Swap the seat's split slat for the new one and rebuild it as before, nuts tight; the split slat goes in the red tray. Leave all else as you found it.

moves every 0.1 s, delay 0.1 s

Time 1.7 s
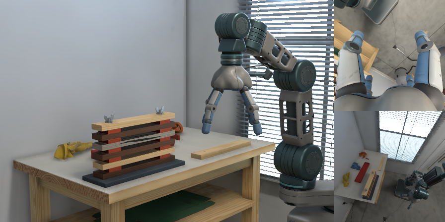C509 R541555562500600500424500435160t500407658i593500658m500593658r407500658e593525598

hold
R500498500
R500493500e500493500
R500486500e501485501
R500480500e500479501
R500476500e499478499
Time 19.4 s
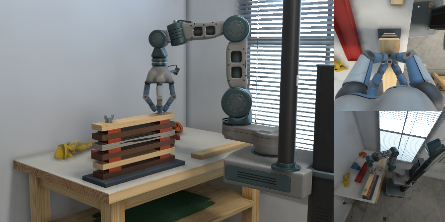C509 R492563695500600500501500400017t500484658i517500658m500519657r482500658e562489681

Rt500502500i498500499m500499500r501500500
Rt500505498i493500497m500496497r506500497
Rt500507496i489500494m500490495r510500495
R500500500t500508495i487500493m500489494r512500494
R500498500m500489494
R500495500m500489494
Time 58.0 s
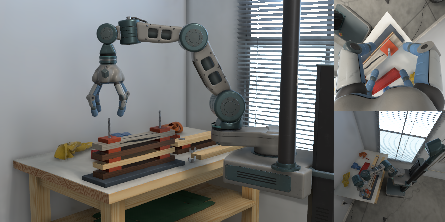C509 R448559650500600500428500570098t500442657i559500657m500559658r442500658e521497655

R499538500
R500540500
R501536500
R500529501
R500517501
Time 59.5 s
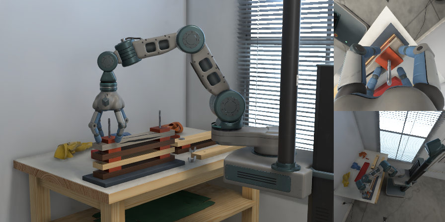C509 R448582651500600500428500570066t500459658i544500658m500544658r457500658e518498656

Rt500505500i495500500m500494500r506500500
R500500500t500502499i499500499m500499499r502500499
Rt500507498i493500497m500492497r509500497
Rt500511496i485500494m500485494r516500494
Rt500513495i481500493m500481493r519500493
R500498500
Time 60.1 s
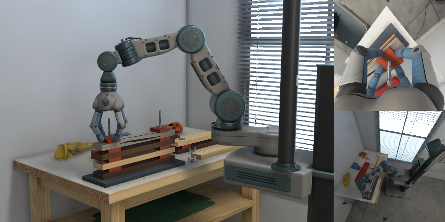C509 R448582650500600500428500570051t500466657i535500657m500536657r465500657e518498656

R500486500
R500474500
R500468500
R500468500
R500468500
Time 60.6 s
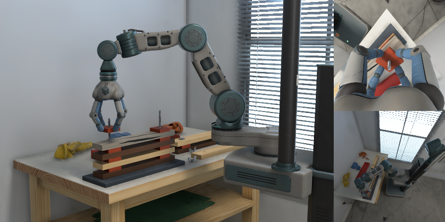C509 R448571650499600500428499570050t500466657i535500657m500535657r465500657e520497656

R500467501
R497468506
R492471512
R484484526
R477498538
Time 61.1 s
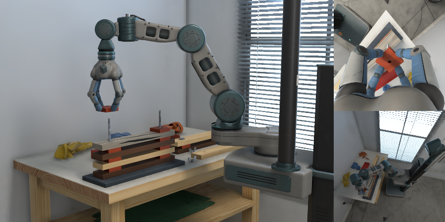C509 R446554654499600500428499569050t500466657i535500657m500536657r465500657e519498656

R474512543
R475523540
R480534531
R486543523
R491549516
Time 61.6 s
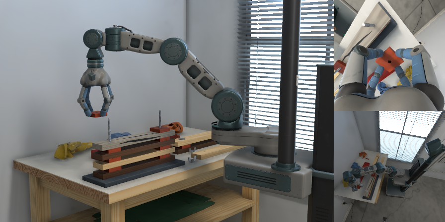C509 R434565673500600500428500569050t500466657i535500657m500536657r465500657e505509665

R493551511
R494552508
R495552508
R495552509
R495551508
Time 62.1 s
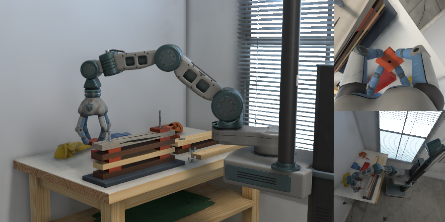C509 R430593679500600500428500570050t500466657i535500657m500536657r465500657e501514669

R496546506
R497539505
R499529503
R499521501
R500511500
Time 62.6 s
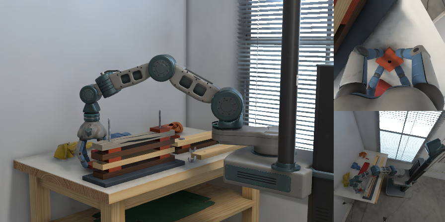C509 R428615682500600500428500570050t500466657i535500657m500536657r465500657e495523671

hold
hold
R500499500t500509497i487500496m500486495r514500495
R500498500t500503499i496500499m500495499r505500499
Rt500499500i501500500m500501500r499500500
Rt500497500i503500500m500503500r497500500
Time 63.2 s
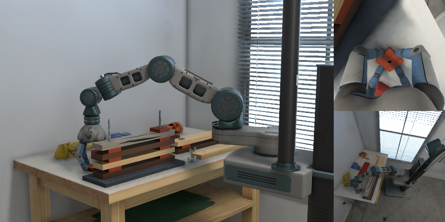C509 R428616682500600500428500570051t500466657i535500657m500536657r465500657e495524671

Rt500495500i505500500m500505500r495500500
R500498500t500492500i508500500m500507500r492500500
R500487500i505500500m500505500r494500500
R500474500
R502466500500498500500t500499500
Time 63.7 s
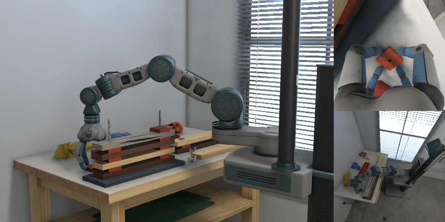C509 R428614682500600500428500570066t500457657i543500657m500543657r458500657e495523671

R505464501500495500500
R509460502500489499500
R513456503500484499500
R516454503500480500500
R518453504500477500500
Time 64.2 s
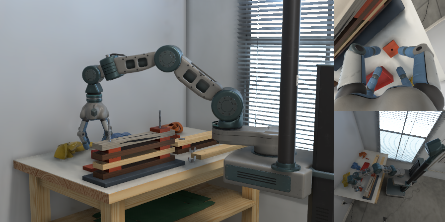C509 R432593683500600500418499558068t500456657i543500657m500543657r456500657e502514671

R519453504500476499500
R520453504500476499500
R523454504500475499500
R527457505500474499500
R533464507500473499500
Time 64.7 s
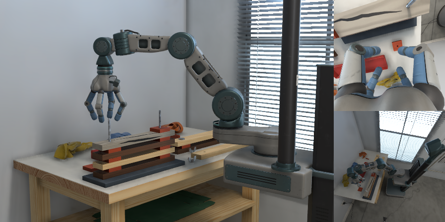C509 R442567685499600500401499517068t500456657i543500657m500543657r456500657e514503673

R539471508500472499500
R546481509500472499500
R549490510500474499500
R551497511500475499500
R551500511500475499500
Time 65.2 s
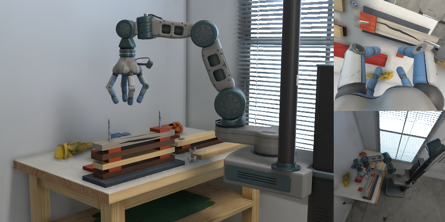C509 R464554690499600500406499466068t500456657i543500657m500543657r456500657e536493676

R551500510500476499500
R548502509500478499500
R535510507499483499500
R522516505499489499500
R509512503
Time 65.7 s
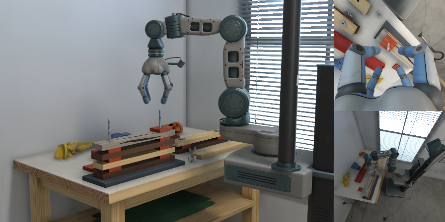C509 R489555695499600500428499431068t500456657i543500657m500543657r456500657e560489678

R503504500
hold
hold
R499515500
R500531500
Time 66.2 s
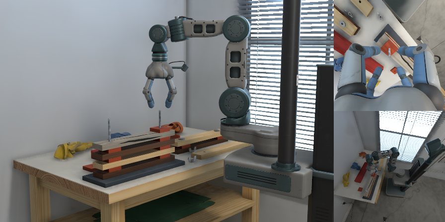C509 R492558695500600500431500428068t500456657i543500657m500543657r456500657e562489679

R500538501
R500539501
R500536500501500500500
R500530500
R500517500
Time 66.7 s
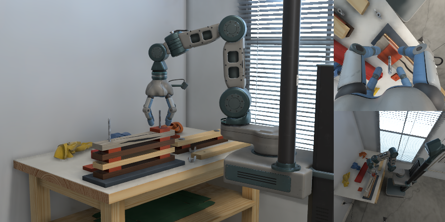C509 R491577696500600500430500428068t500456657i543500657m500543657r456500657e558489680

R501505500
hold
hold
Rt500505500i495500500m500494500r506500500
Rt500501500i499500500m500498500r502500500
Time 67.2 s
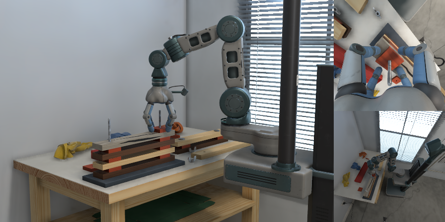C509 R492582696500600500430500428068t500456657i543500657m500543657r456500657e557489680

Rt500504499i492500498m500492498r508500498
Rt500504500i496500500m500495500r505500500
hold
Rt500503501i498500501m500497501r503500501
Rt500504501i497500501m500496501r499500501
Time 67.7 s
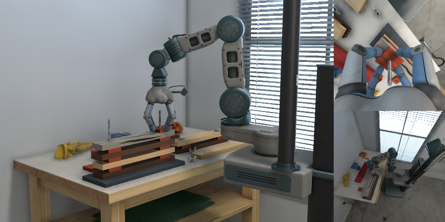C509 R492582696500600500430500428055t500462657i537500657m500537657r463500657e557489680

Rt500501500i501500500m500501500r499500500
Rt500504498i494500498m500493497r508500497
Rt500508496i487500495m500486494r515500495
R500498500t500511496i481500493m500480492r520500493
R500486500r518500494
R500473500i483500494m500482494
R500466500
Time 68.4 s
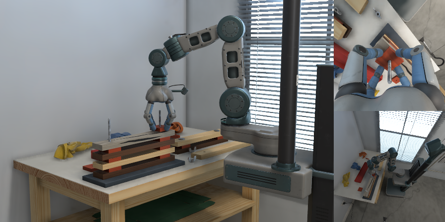C509 R492579696500600500430500428051t500465656i535500657m500534657r466500657e558489680

R500465500
R500466500
R501467501
R506469509
R512474520
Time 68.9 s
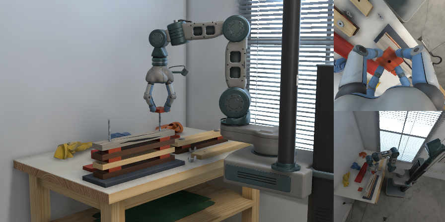C509 R492561696500600500431500428051t500465656i535500657m500534657r466500657e562489679

R521485534
R527496543
R530504546
R529511545
R524525537
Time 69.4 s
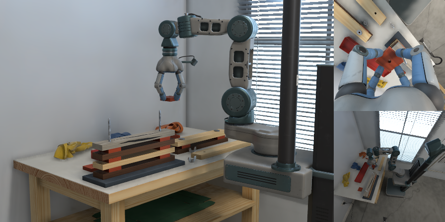C509 R503554714500600500430500428051t500465656i535500657m500534657r466500657e568489683

R518539528
R510549516
R504554506
R501556501
R500556499
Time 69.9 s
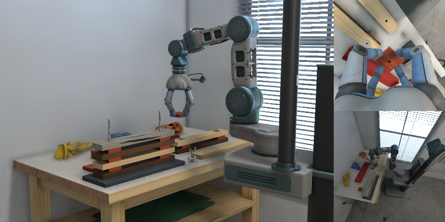C509 R511576727500600500431500428051t500465656i535500657m500534657r466500657e568489689

R500556499
R499555499
R499551499
R500545499
R500534499
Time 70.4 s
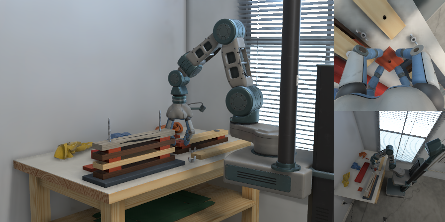C509 R511605727500600500431500428051t500465656i535500657m500534657r466500657e556492697

R499522499m501482493
R499511499
hold
hold
Rm501482493
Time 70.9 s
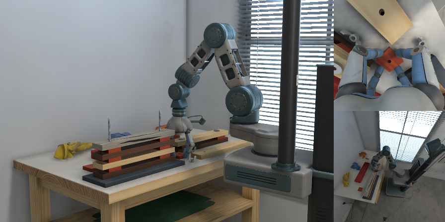C509 R511616727500600500430500428051t500465656i535500657m500534657r466500657e549495701

Rm501482493
Rm501482493
Rt500505498i491500497m501491497r509500497
R500499500t500501500i501500500m500501500r499500500
Rt500498500i502500500m500502500r498500500
Rt500496500i504500500m500504500r496500500
Rt500489500i511500500m500511500r488500500
Rt500477500i522500500m500523500r477500500
R500492500t500481501i519500501m500520500r480500500
R500478500
